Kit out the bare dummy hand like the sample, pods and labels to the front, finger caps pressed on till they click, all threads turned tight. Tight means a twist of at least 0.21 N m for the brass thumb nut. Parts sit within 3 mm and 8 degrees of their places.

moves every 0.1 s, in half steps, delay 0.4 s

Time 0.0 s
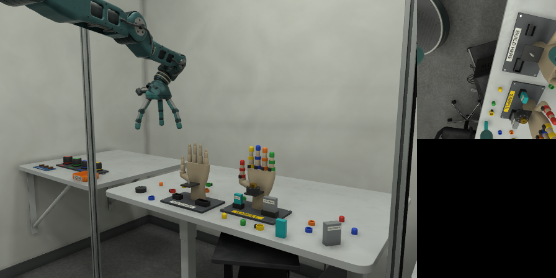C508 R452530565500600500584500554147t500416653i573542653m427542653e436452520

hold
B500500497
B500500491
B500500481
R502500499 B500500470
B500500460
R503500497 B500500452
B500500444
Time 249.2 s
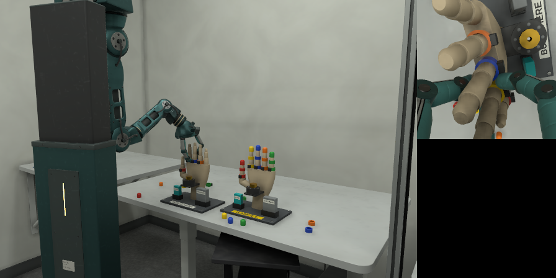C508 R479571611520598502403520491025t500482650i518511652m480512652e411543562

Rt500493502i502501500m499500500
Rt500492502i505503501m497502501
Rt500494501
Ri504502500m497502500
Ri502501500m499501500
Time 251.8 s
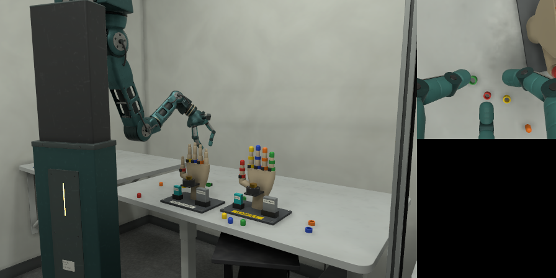C508 R493563638525597495404524486042t500470652i526515652m474515653e428537588

R514586548510486499500
R508576535510490499500
R504562522508492500500
R501544510506494500500
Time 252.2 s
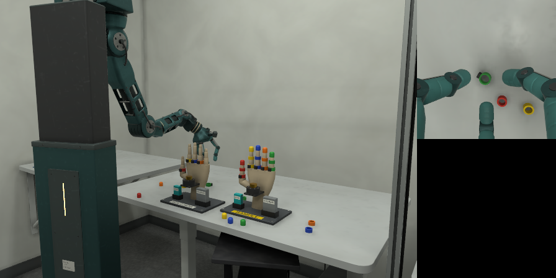C508 R499584653526596499406525476042t500470652i526515652m474515653e431534593

R499526502
R498512501
hold
hold
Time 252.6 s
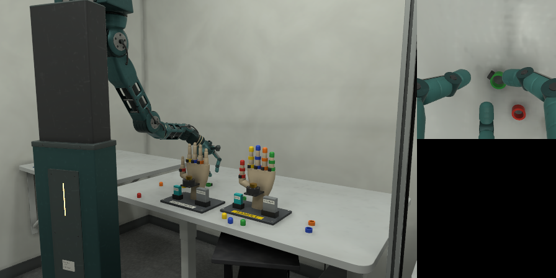C508 R501599661527596506409527470042t500470652i526515652m474515653e435530599

hold
R498510501501504502500
R497522503
R497532505500504500500
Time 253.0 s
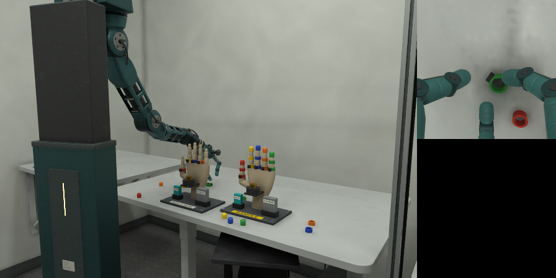C508 R501603661526596508409528469042t500470652i526515652m474515653e435530599

R499536502
R500530500
R500520500
hold
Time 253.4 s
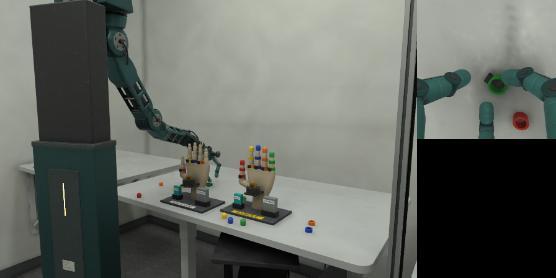C508 R500606662526596508408527471042t500470652i526515652m474515653e436529601

hold
hold
Rt500505500i496498500m504498500
hold
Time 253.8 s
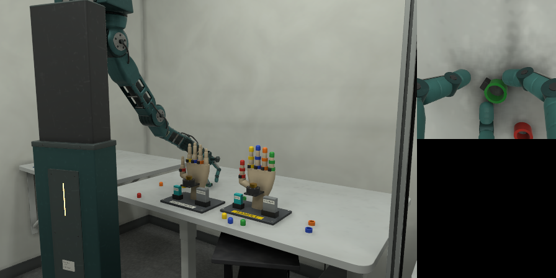C508 R500611662526596508408527472042t500470652i526515652m474515652e439524606

Rt500505500i496498500m504498500
Rt500505500i496498500m504498500
Rt500501500i499499500m501499500
Rt500503499i495497498m505497498
R500500500t500504498i493496497m508496497
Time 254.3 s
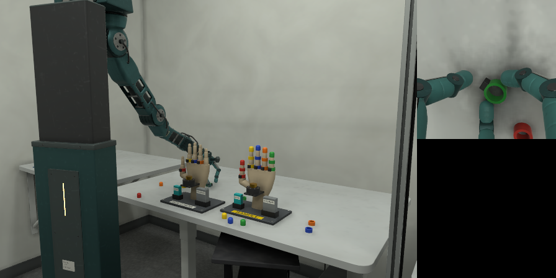C508 R500611662526596508408527472036t500474652i523513652m477513652e439524606

Ri493496497m507496497
Rt500504499i493496497m507496497
Rm507496497
Ri493496497
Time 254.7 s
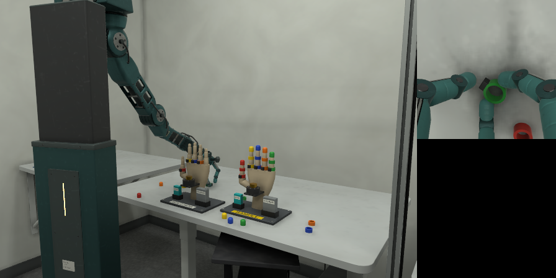C508 R500611662526596508408527472030t500478652i521512652m479512652e439524606

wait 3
R500496500
R500492500
R500484500
R494476500
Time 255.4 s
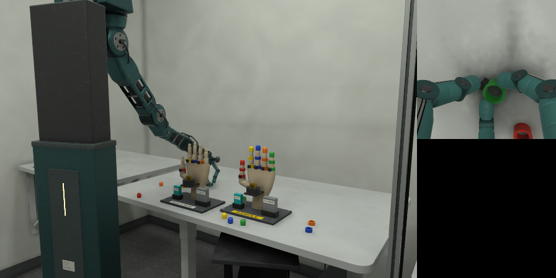C508 R500611662526596508408527472025t500483650i520511652m481511652e439524606

R474474495498502499500
R452480492496506499500
R431486479494514500500
R421492465494520500500
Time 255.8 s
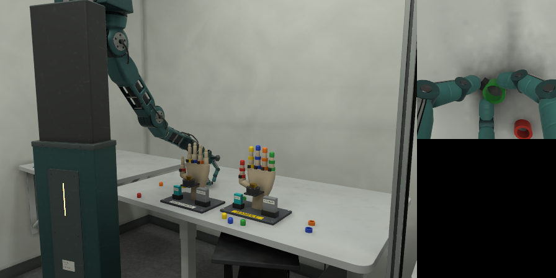C508 R500609662526596508408527472025t500483650i520511652m481511652e438526604

R410494450498528499500
R405492441500534500500
R405492447500532500500
R410496458501526502500
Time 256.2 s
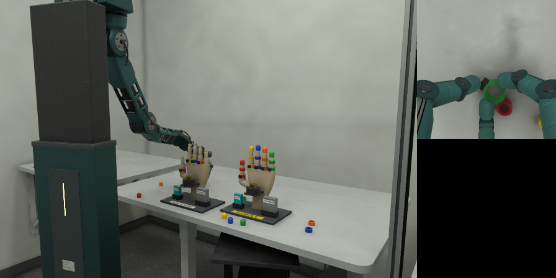C508 R490605659527596503407527477025t500483650i520511652m481511652e430532598

R429502465502522501500
R448508466502522499500
R465514469500518500500
R477522471500516500500
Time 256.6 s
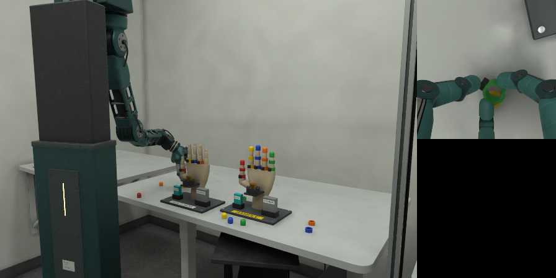C508 R470603648528596498404528497025t500483650i520511652m481511652e419538588

R488524483
R495522491500504500500
hold
R500504500
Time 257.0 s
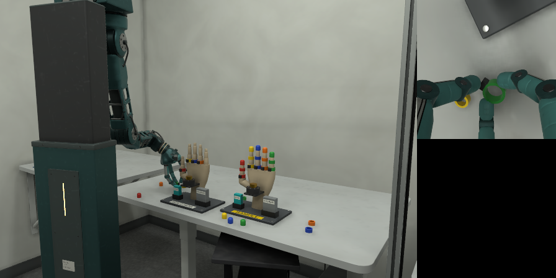C508 R460605641527596495405528511025t500483650i520511652m481511652e415540583

hold
hold
hold
R501506502
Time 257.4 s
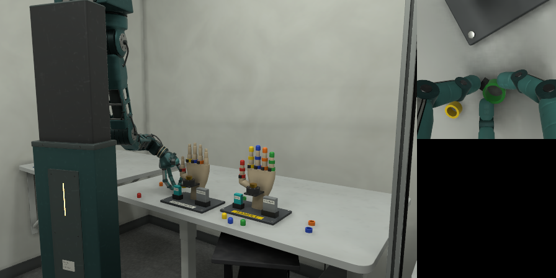C508 R459609639527596494405528514025t500483650i520511652m481511652e414540582

R501512502
R500514500
R500510500
R500506500t500497500i496497498m504498498
R500502500t500492502i501500500m499501500
Rt500490502i504502501m496503501
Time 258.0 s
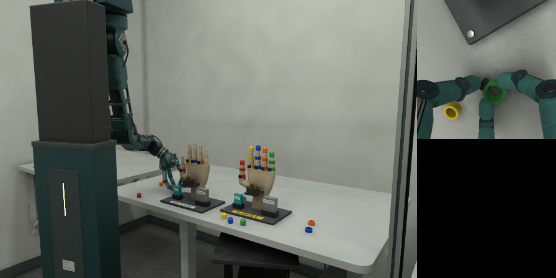C508 R459610639527596494405528514025t500483650i520511652m481511652e414540583

Rt500492502i504502501m495503501
Ri504502501
Ri503502500m496503500
Ri503502500m496502501
